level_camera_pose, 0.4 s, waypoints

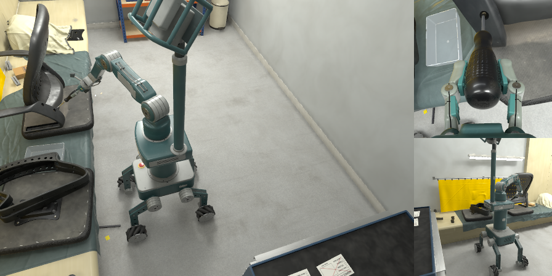R -775 1233 1383, -76 60 -26, -15 23 96, 31. Base. Camera 1569, 7 75 65, 100 -9 0
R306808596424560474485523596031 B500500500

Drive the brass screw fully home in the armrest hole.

R307808596424559474441453565000
